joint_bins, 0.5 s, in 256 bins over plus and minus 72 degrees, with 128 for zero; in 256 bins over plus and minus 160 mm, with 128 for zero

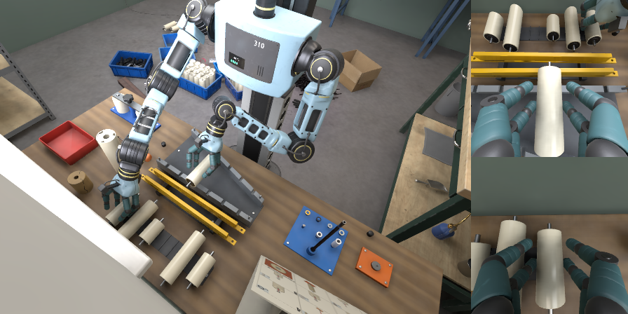R joints 47 7 -43 58 14 -64 125, 681 -106 804, 57 0 -82, 0 -100 0, 49, tips 19 -33 131, 19 32 131, -19 28 135, -19 -27 135. L joints 18 12 -51 123 -6 -103 141, 433 36 875, 58 0 -81, 0 -100 0, 48, tips 19 32 131, 19 -32 131, -19 -28 135, -19 28 135. Torso joints 678. Base. Camera 767 350 1555, -53 -29 -80, -56 83 7

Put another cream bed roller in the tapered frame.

128 128 128 128 128 128 128 113 128 128 128 128 128 128 128 128 128 128 128 128 124 130 123 130 124 129 131 110 128 128 128 128 128 128 128 128 128 128 128 128 128 128 128 128
